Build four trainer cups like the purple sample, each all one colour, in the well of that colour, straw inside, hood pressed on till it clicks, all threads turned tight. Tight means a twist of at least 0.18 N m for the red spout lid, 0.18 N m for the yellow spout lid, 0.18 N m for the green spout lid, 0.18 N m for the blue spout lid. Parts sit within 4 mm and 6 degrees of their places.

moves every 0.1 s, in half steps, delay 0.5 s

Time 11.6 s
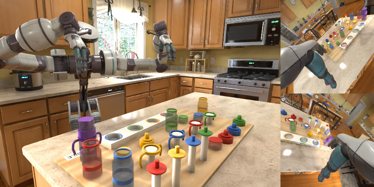C512 R429515476500600499542499409119t521486652i530630654m506630655e310502492 L545505583500600499458501591119t521514652i530370654m506370654e549524694

hold
B503498503
B510494510
B520487520
B531481529
B541476538
B548472545
B552469550
B555468552
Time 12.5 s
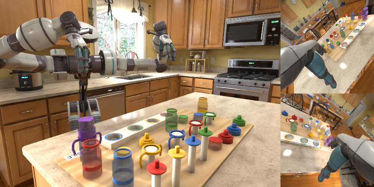C512 R434514474501600499545498410119t521486652i530630654m506630655e313502486 L547505585500600499455501589119t521514652i530370654m506370654e547524695

B556468553
B555469552
B552470550
B547473545
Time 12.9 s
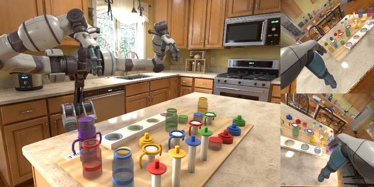C512 R453515458501600499556499417119t521486652i530630654m506630655e333502456 L552505582500600499444501583119t521514652i530370654m506370654e538524693

B539477538
B530482529
B520488519
B510494509
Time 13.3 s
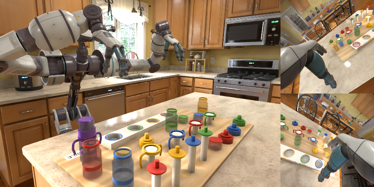C512 R480515444501600500568499426119t521486652i530630654m506630655e361502424 L558505582500600499432501573119t521514652i530370654m506370654e527524689

hold
hold
hold
hold
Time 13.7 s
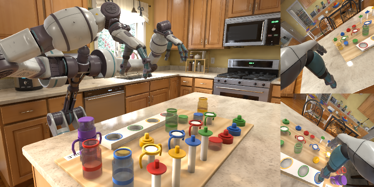C512 R497515438500600500574500433119t521486652i530630654m506630655e380502407 L562505583500600499426501567119t521514652i530370654m506370654e521524687

hold
hold
hold
hold
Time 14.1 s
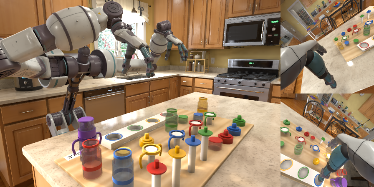C512 R497514439501600499574499433119t521486652i530630654m506630655e381502407 L562505584500600499425501567119t521514652i530370654m506370654e521524687

hold
hold
Li501500500m501500500
Li503500500m502500500
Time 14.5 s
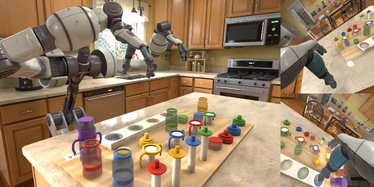C512 R498515438501600500574499433119t521486652i530630654m506630655e381502407 L562505583500600499425501567119t521514652i530370654m506370654e521524687

Li503500500m503500500
hold
hold
hold
hold
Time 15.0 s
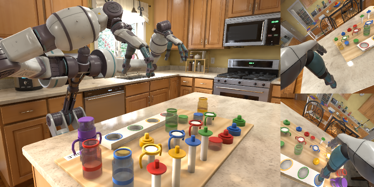C512 R498515438501600499574499433119t521486652i530630654m506630655e381502407 L562505583500600499425501567119t521514652i531371654m506370654e521524687

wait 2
Ri501500500m501500500
Ri503500500m502500500
Ri503500500m503500500
hold
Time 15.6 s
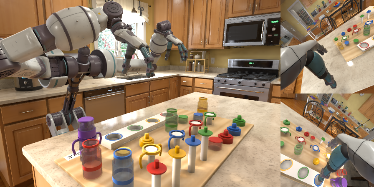C512 R498515439501600499574499433119t521486652i530629654m506630655e381502407 L562505583500600499425501567119t521514652i533371654m509370654e521524687

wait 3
R491496483i501497501m500499500 L497492483i501503501m500501500
R481494462t500504501i501493501m500496500 L493486463t500496501i501507501m500504500
R466500434500498500500t500507501i500490501m500493500 L486496431t500493501i500510501m500508500
R454512415500496500500t500509501i500490500m500490500 L479512406t500490501i500510500m500510500
R449518402501496499500t500510500i500491499m500490500e415520494 L479528394t500490500i500509499m500510500
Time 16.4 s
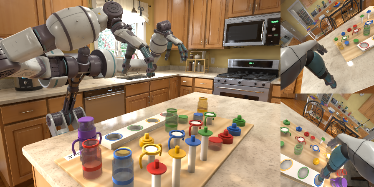C512 R498515439501600499574499433119t521486652i533629654m509630655e381502407 L562505583500600499425501567119t521514652i533371654m509370654e521524687

R448522401501494499500t500510500i500490500m500489500 L478536393t500490500i500510500m500510500
R451522404500494500500t500510500i500490500m500489500 L480540396t500490500i500510500m500510500
R452526405500494500500t500510500i500494500m500489500 L482540397t500490500i500506500m500511500
R452530405500494500500t500511500i500495500m500490500e429522505 L480544396t500489500i500505500m500510500e515406432
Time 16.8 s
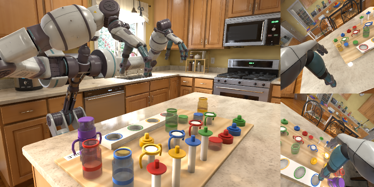C512 R493514429500600499575499434110t522492653i534620655m509625654e371505405 L560504573500600500425500566109t522508653i534380655m509376654e520504687

R451538406500494500500t500504500i500496500m500495500e432520507 L479546394t500496500i500504500m500505500e519414422
R453546411500494500500t500504500m500497500e434522509 L480546396497502500500t500496500m500503500
R455556416500494500500 L481546399m500502500
R461570427t500510500i500496500m500495499 L481546399t500490500i500505500m500506500
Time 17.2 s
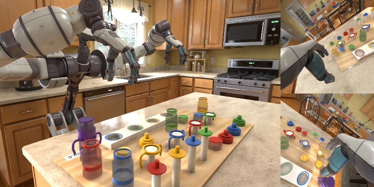C512 R482519408500600500578499437083t522505653i534607655m509610654e354510405 L556511551500600501425500566083t522495653i534393655m509389654e519477678

R470582438499496499500t500501500i500499500m500499500 L481546399t499500500i500501500m500501500
R479586455499496499500 L482546397499500501500t500502500
R485582472500496500500 L480546396
R493562487 L479546397t500501500e530492388
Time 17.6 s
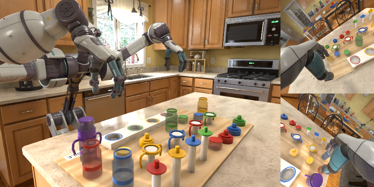C512 R472527389500600500581500441070t522513653i534602655m509603655e341515407 L552520529500600501426500567070t522487653i534398655m509397654e523458659

R497540497e486506503 L481546399e550534398
R501518501 L482546400e561562404
L485546400e554560402
R501500501 L483546399e548566400
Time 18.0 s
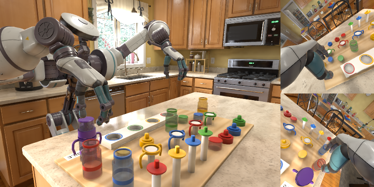C512 R466545377500600500583500444066t522515653i534601655m509601654e334521408 L548530507500600501426499567066t521485653i534399655m509399655e527447634

L480544396e546576403
L481542404e540582411
L485538417e531576421
L490528441e521560446
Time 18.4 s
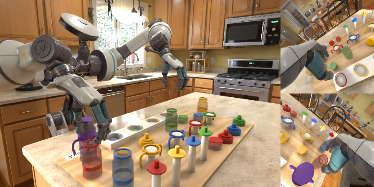C512 R465552376500600500583500444067t521514653i534601655m509601654e332522409 L544539485500600501426499567067t521486653i534399655m509399654e537455611

L493516463e512538467
L497506486
L498502496
hold
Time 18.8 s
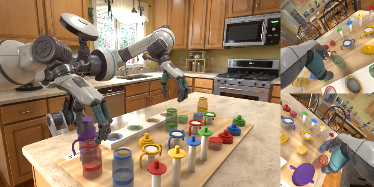C512 R465552376500600500583500444067t521514653i534601655m509601654e332522409 L540548464500600501426499567067t521486653i534399655m509399654e545471591

hold
hold
L500514500499500499500t500496500i500503500m500504500
L500528500t500495500i500505500m500505500
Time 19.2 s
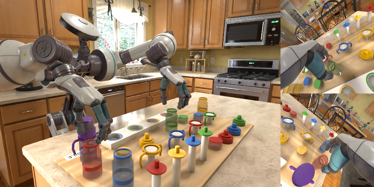C512 R465552376500600500583500444067t521514653i534601655m509601654e332522409 L539552458500600500426500567067t521486653i534399655m509399654e546476586

L500540500t500495500i500505500m500505500
L499540499t500496500i500505500m500505500
L499532499t500496500i500505500m500505500
L500520500t500496500i500505500m500505500
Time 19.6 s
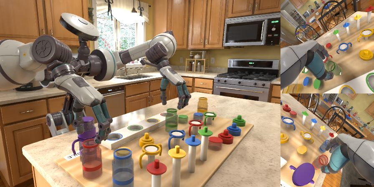C512 R465552376500600500583500444067t521514653i534601655m509601654e332522409 L539552457500600500426500567067t521486653i534399655m509399654e546476586

Lt500496500i500505500m500505500
L500502503t500496500i500505500m500505500
Lt500496500i500505500m500505500
Lt499500500i500505500m500505500
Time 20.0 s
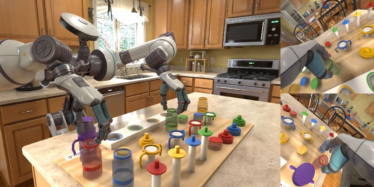C512 R465552376500600500583500444067t521514653i534601655m509601654e332522409 L539560457501600500426501567054t521480653i534405655m509406655e547479585

Lt500496499i500502499m500502499
Lt501486498i499504499m500505498
Lt502477495i499508498m500508497
Lt502476495i499510498m500511496
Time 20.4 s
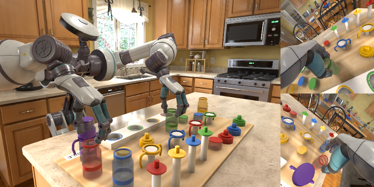C512 R465552376500600500583500444067t521514653i534601655m509601654e332522409 L539562457501600500426501567044t522476653i534412655m509412655e547480585

L499498499t502476495i499512498m500514496
L499482499t502477495
L490464499i498512497
L463454495m499514495e494484497
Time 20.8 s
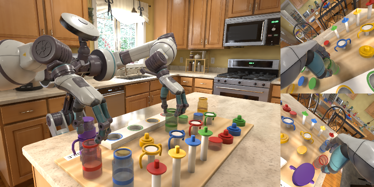C512 R465552376500600500583500444067t521514653i534601655m509601654e332522409 L539562457501600500426501567041t522474653i533413654m509412655e547480585

L436458492e501510484
L439472492e502514483
L456490494500500500500e502516483
L467496494e508528488
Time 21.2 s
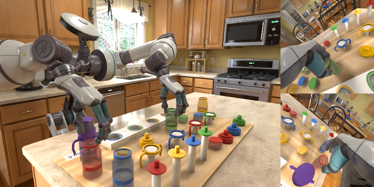C512 R465552376500600500583500444067t521514653i534601655m509601654e332522409 L539559457501600499426501567040t522473653i534414655m509412656e547477585

L469500498e512546487
L465500497e518576481
L469498495e521602478
L483500498e512572484
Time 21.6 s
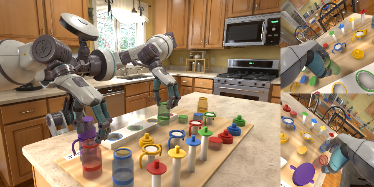C512 R465552376500600500583500444067t521514653i534601655m509601654e332522409 L527552456501600499426501567040t521473653i533414655m508412655e547479582

L494502500
hold
hold
hold
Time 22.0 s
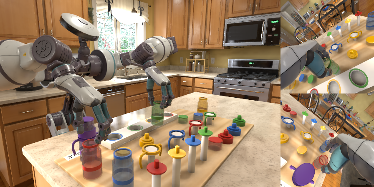C512 R465552376500600500583500444067t521514653i534601655m509601654e332522409 L520551455500600499426501567040t521473653i533414655m508412655e550494578

hold
Re500502500 L497500500e507544496
Le507552496
L499504501500500500500
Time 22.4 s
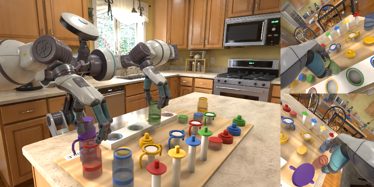C512 R465552376500600500583500444067t521514653i534601655m509601654e332522409 L519552455500600499426501567040t521473653i533414655m508412655e551498577

L500498500
hold
hold
L499500501e499486501
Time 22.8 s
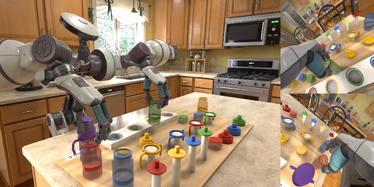C512 R465552376500600500583500444067t521514653i534601655m509601654e332522409 L518552455500600499426501567040t522473653i533414655m508412655e552504577

Le499486501
hold
hold
hold
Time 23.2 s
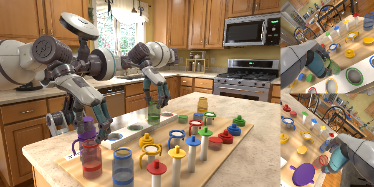C512 R465552376500600500583500444067t521514653i534601655m509601654e332522409 L518552455501600499426501567040t521473653i533414655m508412655e552504577

L500500500
hold
Le500492503
L497500500
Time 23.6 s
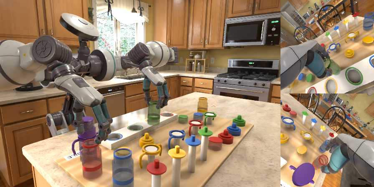C512 R465552376500600500583500444067t521514653i534601655m509601654e332522409 L518552455500600499426501567040t521473653i533414655m508412655e551502577

hold
Lm500514494
hold
hold
hold
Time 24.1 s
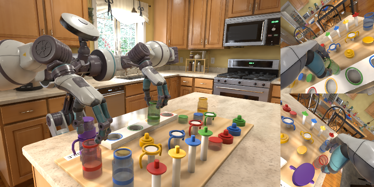C512 R465552376500600500583500444067t521514653i534601655m509601654e332522409 L518552455501600499426501567040t521473653i533414655m508412655e551501577

L500500500500498500500e500492500
hold
hold
hold
L496500502500508500500e500492508
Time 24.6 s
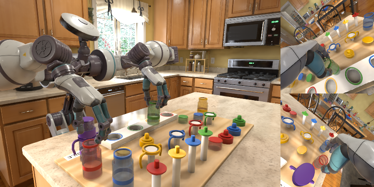C512 R465552376500600500583500444067t521514653i534601655m509601654e332522409 L518552455500600499426501567040t522473653i533414655m508412655e551501577

L492500500500516500500e500482514
L487500499500524500500e500476520
L484500499500532500500e502486521
L483500498500536500500
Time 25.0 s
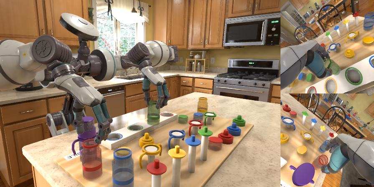C512 R465552376500600500583500444067t521514653i534601655m509601654e332522409 L518552455501600499425501566040t522473653i533414655m508412655e551500577

L482498496499538501500
L480502498500538503500
L480500498500538503500e505514515
L479500499499538501500e505520513
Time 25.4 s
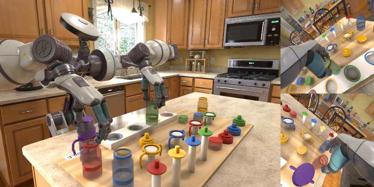C512 R465552376500600500583500444067t521514653i534601655m509601654e332522409 L515552455501600499438501578040t522473653i533414655m508412655e551497580

L477502498500538500500e504516510
L474498495500538500500e504512501
L469500495500538503500e503508500
Re500502500 L466504495500538503500e499486499
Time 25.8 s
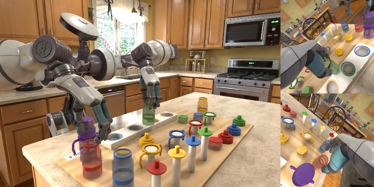C512 R465552376500600500583500444067t521514653i534601655m509601654e332522409 L511552454501600500462501592040t522473653i533414655m508412655e552498583

L466502495499538501500e494476494
L466500495499534501500e497492492
L470500496501530501500e500508489
L479498496501522501500
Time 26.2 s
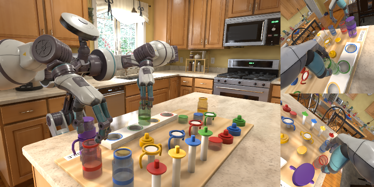C512 R465552376500600500583500444067t521514653i534601655m509601654e332522409 L505552454501600500489500599040t522473653i533414655m508412655e552500584

L487502499501514501500
L493500499499508501500
hold
L499500501
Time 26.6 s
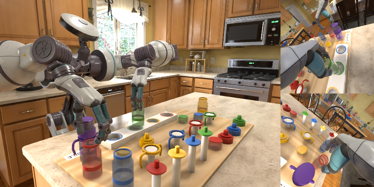C512 R465552376500600500583500444067t521514653i534601655m509601654e332523409 L498552453501600499515500599040t522473653i533414655m508412655e552498582

hold
hold
hold
L497508500497500497500
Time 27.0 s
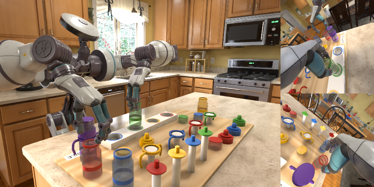C512 R465552376500600500583500444067t521514653i534601655m509601654e332523409 L496552452500600499522501598040t522473653i533414655m508412655e552499581

L496516499494500494500
L497524500
L500528500
L500526500
Re500498500 L500520500e503516500
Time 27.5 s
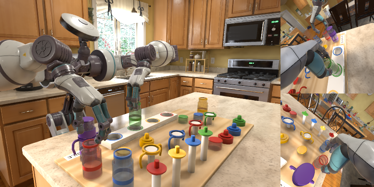C512 R465552376500600500583500444067t521514653i534601655m509601654e332523409 L496553452501600499521501598040t522473653i533414655m508412655e552499582

L500514500
L499510501
hold
hold
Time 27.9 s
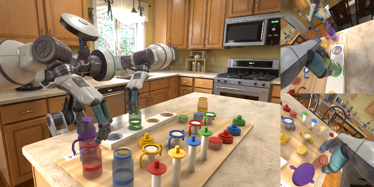C512 R465552376500600500583500444067t521514653i534601655m509601654e332523409 L496558452502600497521503598040t522473653i533414655m508412655e552501582

hold
L501502499t501489498i499506499m500508497
Lt501500500i500501500m500501500
L500502500t500501500i500499500m500499500
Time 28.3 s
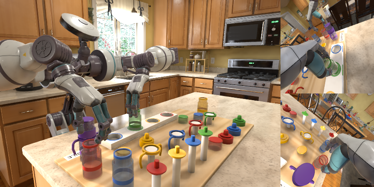C512 R465552376500600500583500444067t521514653i534601655m509601654e332522409 L496561452502600497522503598040t522473653i533414655m508412655e552503582

hold
Lt500500499i500499500m500498500
Lt500501500i500499500m500498500
Lt500504500i500495500m500494500
Lt500508501i500490500m500492500
Lm500493499
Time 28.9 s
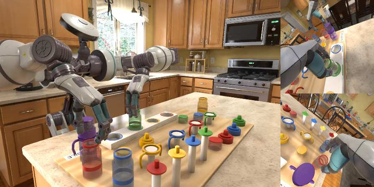C512 R465552376500600500583500444067t521514653i534601655m509601654e332522409 L496561452503600497522503598044t522475653i534412655m508412655e552503581

Lt500503500
Li500499500
L500498500
L500484500500498500500
L501464501500494500500
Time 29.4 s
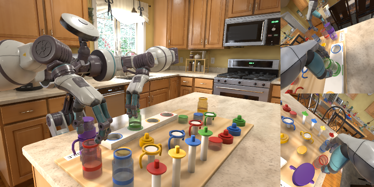C512 R465552376500600500583500444067t521514653i534601655m509601654e332522409 L496561452503600497522503598057t521481653i534404655m509404655e552503581

L513440510500492500500e498472514
L526426522501488501500e501470534
L543430536501478501500e500464547
L555448544501470501500e500468555
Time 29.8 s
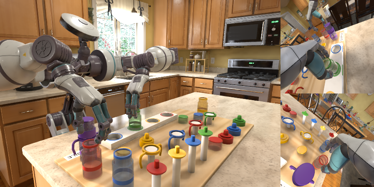C512 R465552376500600500583500444067t521514653i534601655m509601654e332523409 L496560452503600497521503598060t521482653i534402655m509402654e552502581

L565458551501468501500e502480565
L571466556503470503500e500486569
L569468555503472503500e499488568
L562472551503474500500e497488558
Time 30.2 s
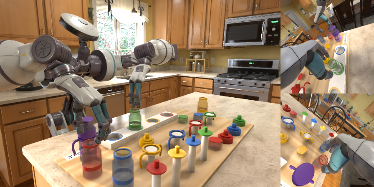C512 R465552376500600500583500444067t521514653i534601655m509601654e332522409 L501546457502600498511502599060t521482653i534402655m509402654e552495588

L545478537503482500500
L529486522503490500500
L516496510503494500500
L504498501
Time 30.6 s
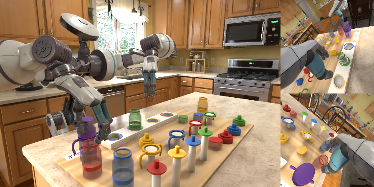C512 R465552376500600500583500444067t521514653i534601655m509601654e332522409 L515538468500600499488501599060t521482653i534402655m509402654e552492603

hold
hold
hold
hold
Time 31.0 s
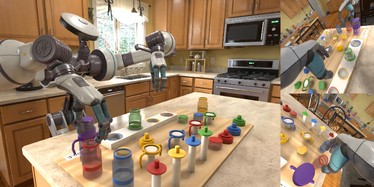C512 R465552376500600500583500444067t521514653i534601655m509601654e332522409 L522535474500600500478500598060t521482653i534402655m509402654e552490609

L501500501
L504500501
L506498503
L509498505500498497500
L510498507
L512498508500498497500e496490507
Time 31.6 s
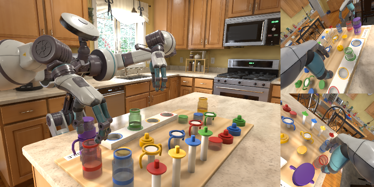C512 R465552376500600500583500444067t521514653i534601655m509601654e332522409 L522535474500600500478500598060t521482653i534402655m509402654e552490609

L513496510501496499500e495484509
L514494511503496497500e495482511
L517494511501496496500e495484511
L519494512501496496500e495484514
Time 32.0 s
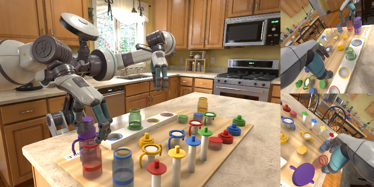C512 R465552376500600500583500444067t521514653i534601655m509601654e332522409 L524534475501600500478500597060t521482653i534402655m509402654e552490610

L522492515501496496500e493484513
L523494516503494494500e493482516
L524492518503494494500e493484516
L526492519503494494500e492480520
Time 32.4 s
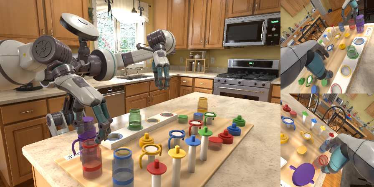C512 R465552376500600500583500444067t521514653i534601655m509601654e332522409 L527534477503600501475499597060t521482653i534402655m509402654e551487613

L529490522501494496500e489478520
L530488523501494496500e489480523
L533488526503492494500e489480523
L533488529503492494500e488478524
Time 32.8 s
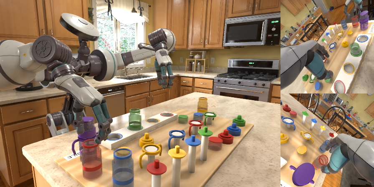C512 R465552376500600500583500444067t521514653i534601655m509601654e332522409 L532532480507600503471499596060t521482653i534402655m509402654e549483616

L533486529503492494500e488478527
L535486530501490493500e487478529
L538484533501490493500e485480530
L538484536503490494500e484478532
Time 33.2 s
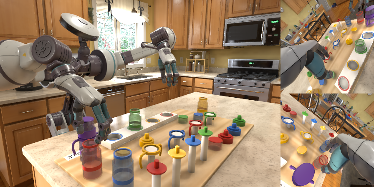C512 R465552376500600500583500444067t521514653i534601655m509601654e332522409 L538530485510599504467499594060t521482653i534402655m509402654e547479621

L539484540503490494500e482478533
L538482542503490494500e482480533
L539482543503488494500e481480534
L541482544501488493500e480482536
